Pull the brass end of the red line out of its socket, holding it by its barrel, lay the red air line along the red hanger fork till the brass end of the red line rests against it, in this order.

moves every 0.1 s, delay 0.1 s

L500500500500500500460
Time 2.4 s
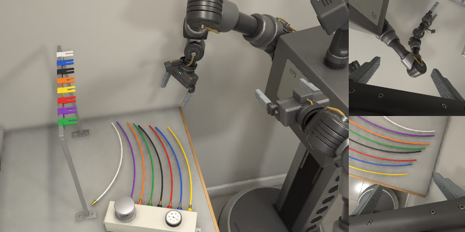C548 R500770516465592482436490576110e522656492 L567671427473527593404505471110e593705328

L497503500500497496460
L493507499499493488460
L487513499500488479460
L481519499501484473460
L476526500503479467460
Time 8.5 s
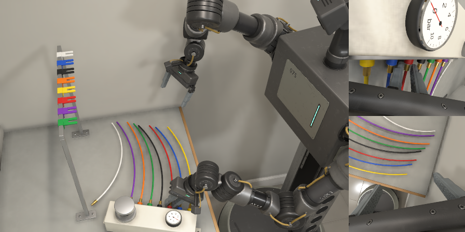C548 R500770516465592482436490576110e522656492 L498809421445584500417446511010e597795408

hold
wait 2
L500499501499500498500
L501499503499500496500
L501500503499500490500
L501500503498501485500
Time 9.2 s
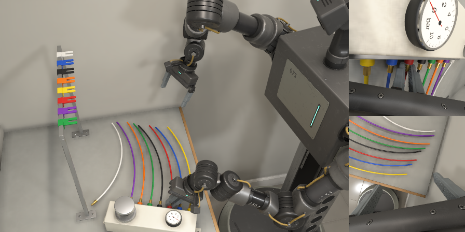C548 R500770516465592482436490576110e522656492 L498809421448585499415448511009e596794408

L501500504497501483500
L502500504497501483500
L502500504498501482500
L502500504498500483500e474480505
L501499504499500488500e481485501
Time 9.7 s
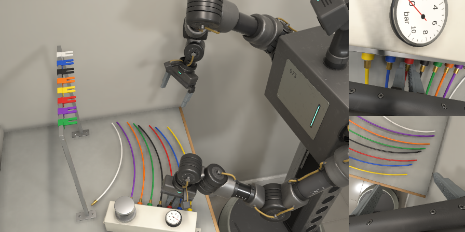C548 R500770516465592482436490576110e522656492 L498809421475597496404475513009e583786412

L501499504500501494500
L500499504501501502500
L500499504501501509500
L499499505502500515500
L499499505503500517500
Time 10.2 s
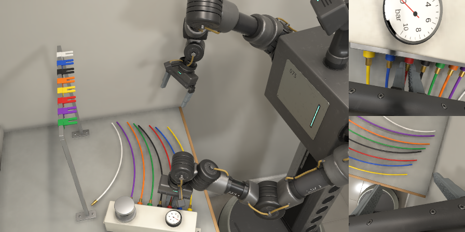C548 R500770516465592482436490576110e522656492 L499809421478597495403479513009e583785410

L499499505504501518500
L499499505503501518500
L499499505503500515500
L500499505502500509500
L501500504500501498500
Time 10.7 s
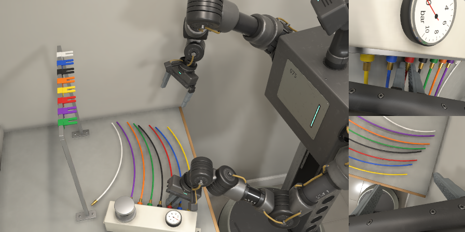C548 R500769516465592482436490576110e522656492 L498809421452588498413453512009e593792408

L501500505499501489500
L501500505498501483500
L501500505498501482500
L502500505498501482500
L502499504498501483500
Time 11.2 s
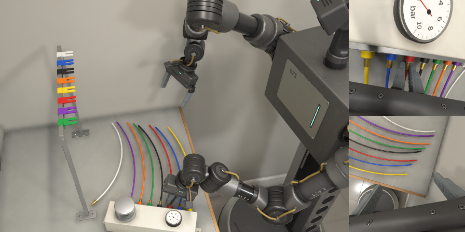C548 R500770516465592482436490576110e522656492 L498809422469595496406469512009e585787410

L501499504498501487500
L501499504
L500499504501501503500
L500499503502500510500
L499499503502500514500
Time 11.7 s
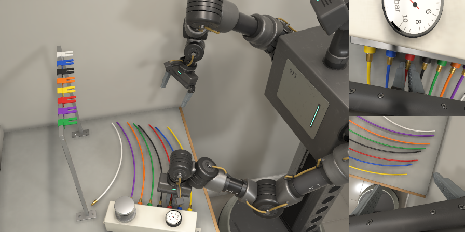C548 R500770516465592482436490576110e522656492 L499809423482598495402483513009e581784412

L499499503502500517500
L499499503503501518500
L499499502503501518500
L499499503502500516500
L499499504502500514500
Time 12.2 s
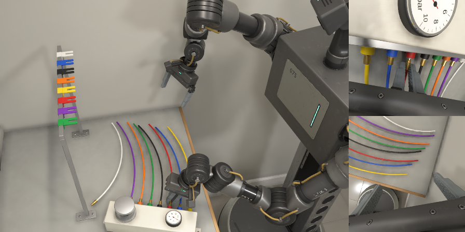C548 R500770516465592482436490576110e522656492 L498809424457590499410458512009e591791409

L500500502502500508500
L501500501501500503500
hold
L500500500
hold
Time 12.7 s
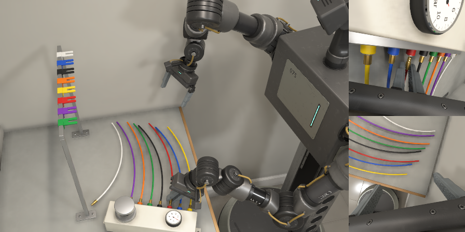C548 R500770516465592482436490576110e522656492 L498808425446584500417446511009e597794408

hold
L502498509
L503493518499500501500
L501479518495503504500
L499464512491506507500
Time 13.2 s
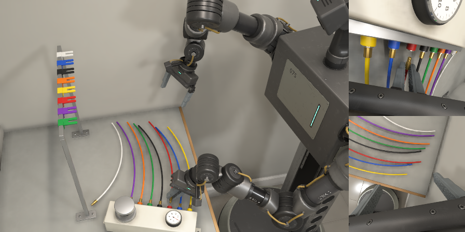C548 R500770516465592482436490576110e522656492 L499807428445584499417446512009e596794407

L496455508488509509500
L493452506487509509500
L490450506487509510500
L489450506487509510500
L488451507486510510500
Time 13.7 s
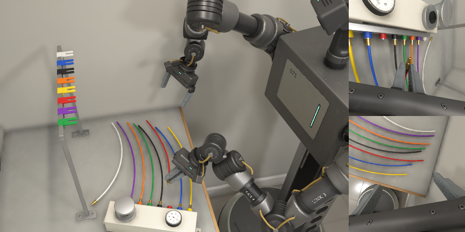C548 R500770516465592482436490576110e522656492 L496785433433573491429439534008e583784393

L487451507486510510500
L486451507487509510500
L485452507487509510500
L484452508486509510500
L482452509486510511500
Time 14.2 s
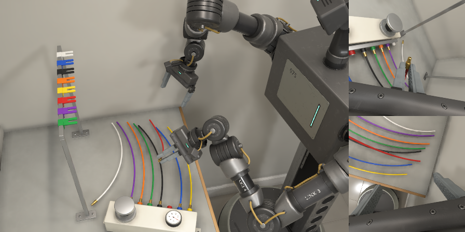C548 R500770516465592482436490576110e522656492 L489760436419557487448440560008e570770388

L481452510487510511500
L480453509487509510500
L479453509486509510500
L478455510486509511500
L476456511487510511500
